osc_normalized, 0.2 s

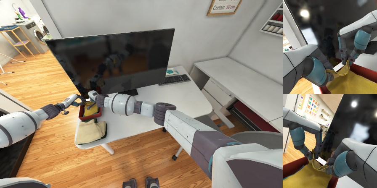R 681 391 387, 24 38 -89, 79 46 41, 0, tips 21 51 154, 31 65 156, 6 56 152. L 669 475 384, 38 -28 -88, -89 14 -42, 0, tips 20 -50 152, 30 -66 155, 6 -65 154. Base. Head -5 48. Camera 103 -7 1073, 67 -6 -74, -9 -100 0

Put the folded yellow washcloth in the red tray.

[-0.052, -0.012, -0.039, -0.015, 0.079, 0.000, 1.00, 0.000, 0.000, 0.000, 0.000, 0.000, 0.000, 0.000, 0.000, 0.000, -0.051, -0.008, -0.037, -0.004, 0.069, 0.002, 1.00, 0.000, 0.000, 0.000, 0.000, 0.000, 0.000, 0.000, 0.000, 0.000, 0.000, 0.000, 0.000, 0.000, 0.000]
